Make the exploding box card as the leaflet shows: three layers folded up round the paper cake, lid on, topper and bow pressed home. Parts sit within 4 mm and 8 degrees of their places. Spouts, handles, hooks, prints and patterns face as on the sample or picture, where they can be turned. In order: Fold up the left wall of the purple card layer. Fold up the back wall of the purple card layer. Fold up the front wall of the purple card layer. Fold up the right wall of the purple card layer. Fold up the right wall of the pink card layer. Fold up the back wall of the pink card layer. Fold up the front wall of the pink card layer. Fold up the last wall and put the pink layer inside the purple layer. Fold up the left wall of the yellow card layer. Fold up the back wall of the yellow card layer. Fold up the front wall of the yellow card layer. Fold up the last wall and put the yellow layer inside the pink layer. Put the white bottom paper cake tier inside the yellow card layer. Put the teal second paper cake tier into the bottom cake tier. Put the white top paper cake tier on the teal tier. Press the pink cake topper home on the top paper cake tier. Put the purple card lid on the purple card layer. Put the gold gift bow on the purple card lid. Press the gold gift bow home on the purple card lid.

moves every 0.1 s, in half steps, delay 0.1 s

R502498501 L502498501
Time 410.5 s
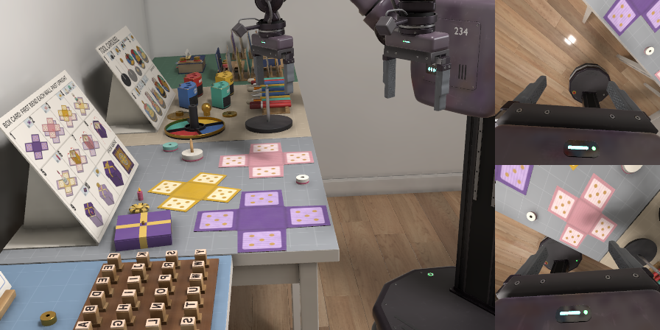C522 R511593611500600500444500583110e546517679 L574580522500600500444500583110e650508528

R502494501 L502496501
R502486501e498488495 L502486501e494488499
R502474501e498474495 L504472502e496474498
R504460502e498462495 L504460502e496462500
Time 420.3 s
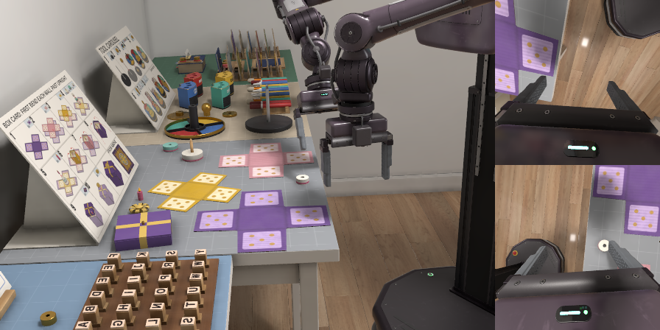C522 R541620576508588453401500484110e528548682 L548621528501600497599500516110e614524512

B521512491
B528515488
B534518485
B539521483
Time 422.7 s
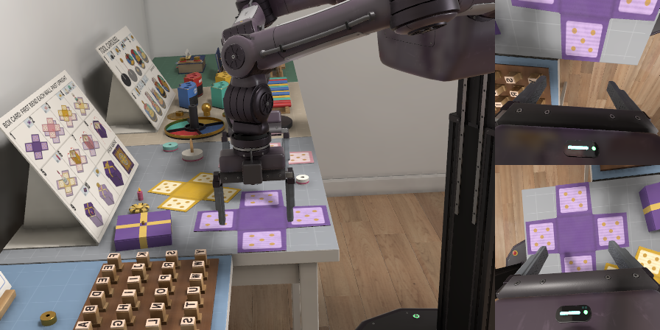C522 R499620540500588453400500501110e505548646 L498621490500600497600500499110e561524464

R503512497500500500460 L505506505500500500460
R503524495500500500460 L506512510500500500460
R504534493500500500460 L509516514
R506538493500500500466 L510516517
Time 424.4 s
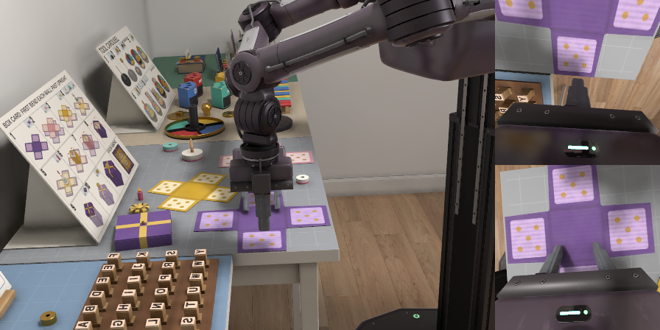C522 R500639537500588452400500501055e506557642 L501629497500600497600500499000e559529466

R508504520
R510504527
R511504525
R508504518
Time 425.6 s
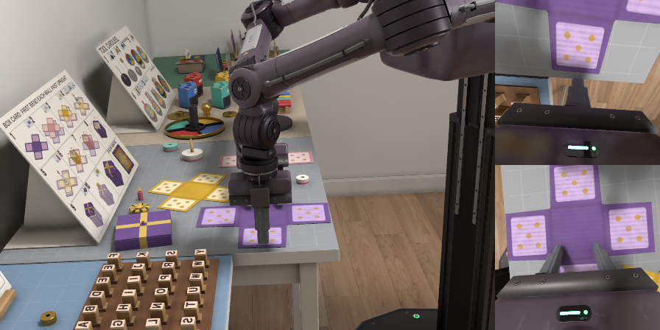C522 R502639541499588453400500503055e508557646 L500638496500600497600500498000e558534468

L500518500
L502506500
hold
hold
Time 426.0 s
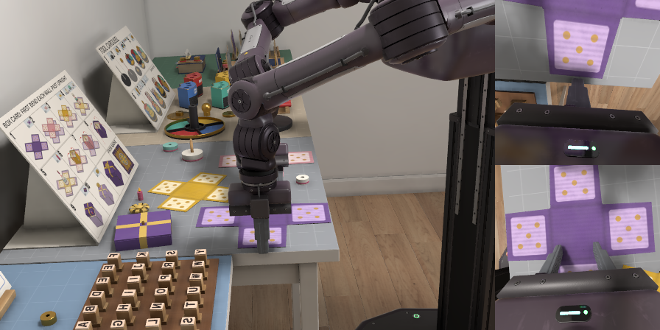C522 R502639541499588453400500503055e508557646 L500640496500600496600500497000e558535468

L503502507
L501500513
R502504499 L502500517
L503500513
R503504497 L503500513
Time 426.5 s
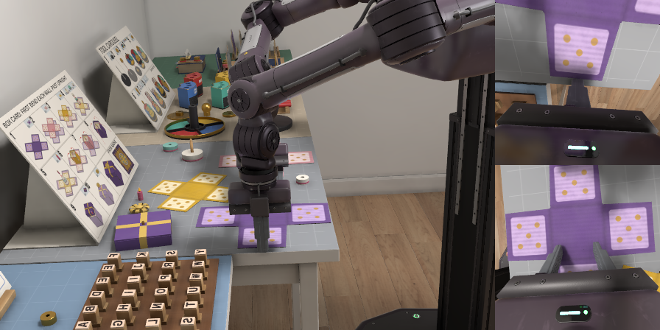C522 R502639541499588453400500503055e508557646 L500640497500600496600500498000e557535469

L503498513
hold
L503496513
L501490513
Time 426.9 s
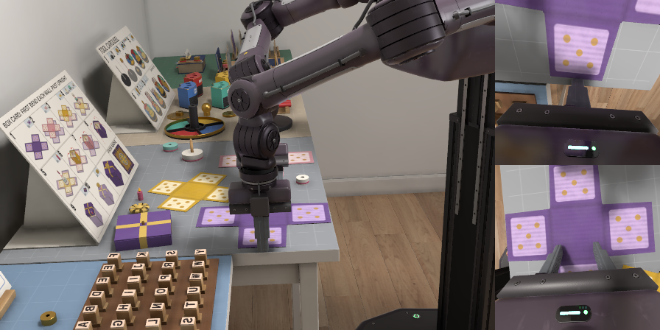C522 R502639541499588453400500503055e508557646 L500640497500600495600500498000e557535469

R503506495 L501484513
L503478507
L503476503502500500500
L503474505
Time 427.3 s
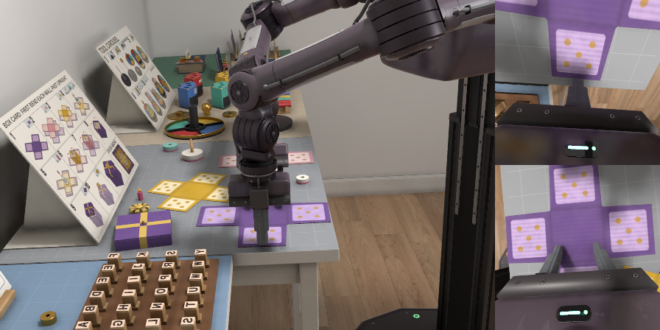C522 R502639541498588453400500503055e508557646 L500636499500600497600500497000e557533468

R502504499 L503472507
L502468511e495478505
L501468515
L503470521504500499500
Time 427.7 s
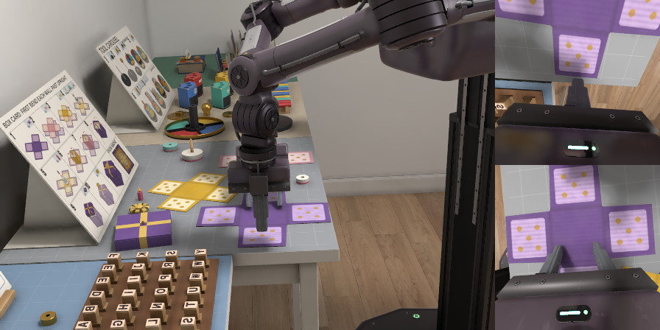C522 R502639541499588453400500503055e507557645 L500630502500600497600500497000e557529468

L504472526511500498500
L503478530521500499500
L504484538529500500500
L503490548535500500500
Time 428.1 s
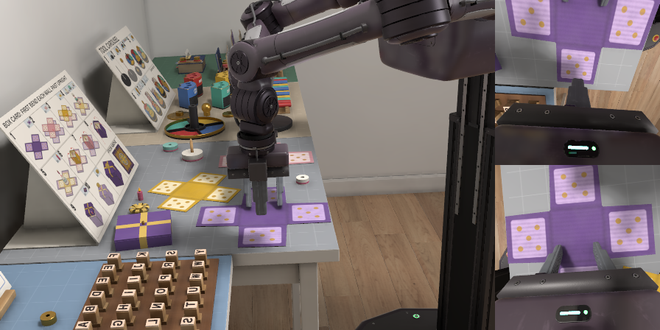C522 R502639541499588453400500503055e508557645 L500625509500599511600500497000e560529465

R502504500 L503494556537500498500
L503504556537500498500
L503516550537500500500
L504528544537500500500
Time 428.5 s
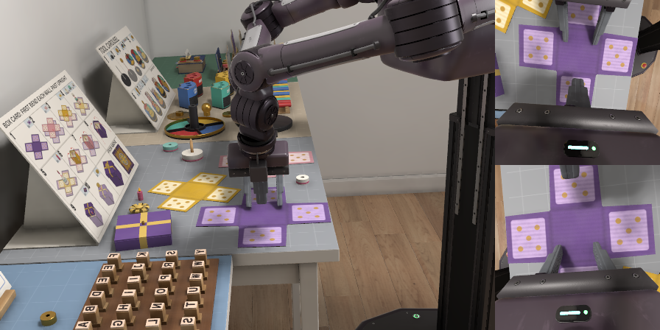C522 R502639541499588453400500503055e508557646 L501626521501592538600500497000e563536462

L503532540535500500500
L502530537527500500500
L503526533516500500500
L504522526508500500500
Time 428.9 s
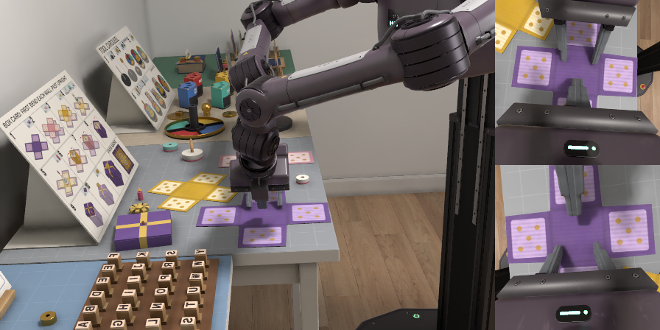C522 R502639541499588453400500503055e508557646 L501633529502583556600500497000e564545463

R503504503 L503516515
R502496509 L502510509
R504486519500500500500e501484515 L503510507
R503486540494500501500 L504514507
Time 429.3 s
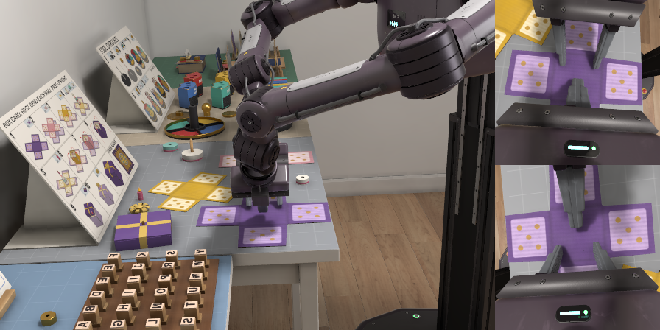C522 R502638542499588453400500503055e508555647 L501636531502582557600500497000e563547464

R502494554490500500500 L504514509
R504506538 L503508507
R501512513 L502502500500502502500
R500512498 L503492488494512509500
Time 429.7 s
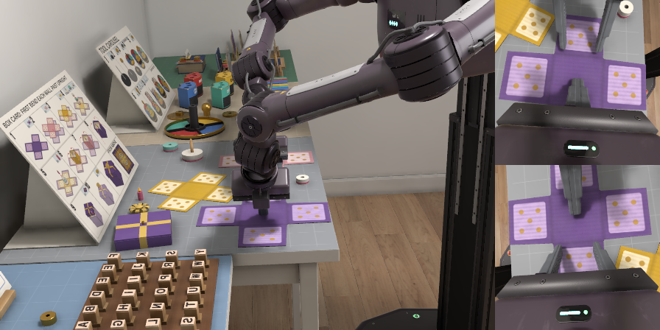C522 R502639550499586449400501503055e512554656 L501638533502582557600500496000e563549465

L501482480488524516500
R502502499500500500500 L501474478487530520500
L503470478487532520500e493456496
L500466471486532517500
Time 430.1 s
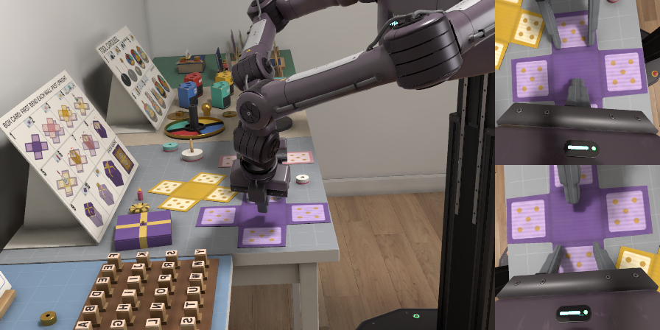C522 R502639550499586448400500503055e512554656 L501633528501587549596512475000e562541464

L500466465486532515500
L502470457486532515500
L501470451486532515500
L502472447487534513500
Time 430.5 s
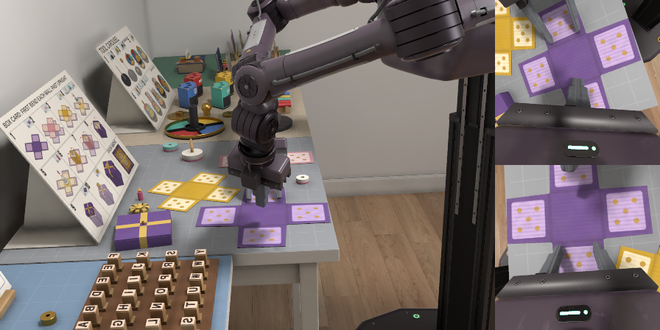C522 R502639550499586448400500503055e512554656 L501626519501592538585519451000e562531462

L500474449487532513500
L499484467492518508500
L503494488
hold
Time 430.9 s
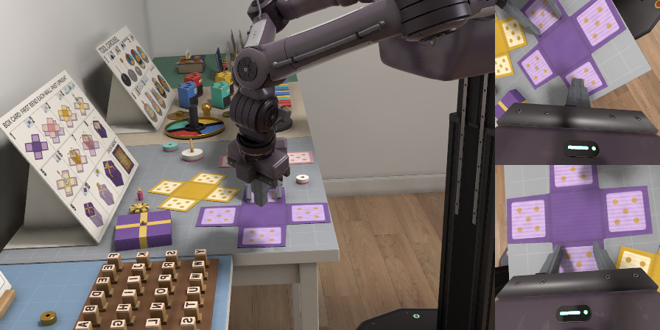C522 R502639550499586448400500503055e512554656 L500623512501595533575521438000e563526461

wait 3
L502500500
L501500502
hold
hold
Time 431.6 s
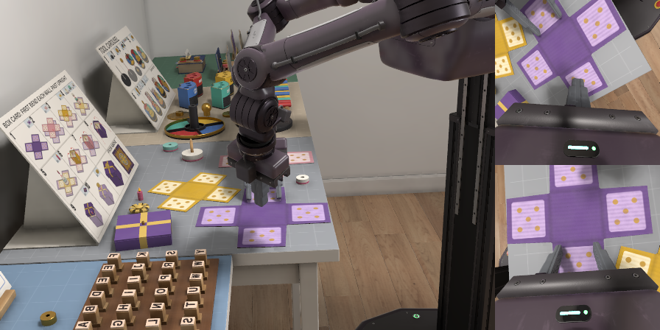C522 R502639550499586448400500503055e512554656 L500623513501595532576521438000e563527462

hold
R502492499 L501502494496496499500
R503482495 L500506490494490499500
R501480467504500501500 L502512484490482498500
R500490445508502500500 L501518478486474497500
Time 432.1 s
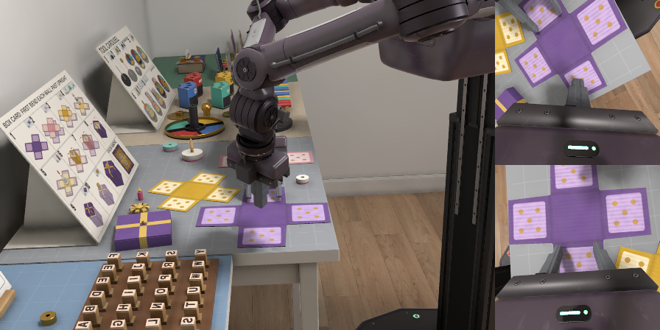C522 R502637549499586449400500503055e511554654 L500624511500596529579518441000e563527462

R499506452508502500500 L500520473486472497500
R500518475 L500520471484470496500
R502518492502500500500 L502520474484470496500
R504512501 L502520476484470496500
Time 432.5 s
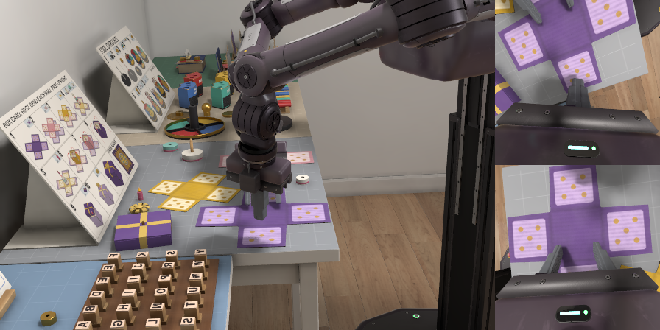C522 R501639540499588453400500504055e507557645 L499629505498598518591510459000e562529463

L502520474484470496500
L500520473484470496500
L500520473484470496500e483508519
L500520473484472496500e483508521
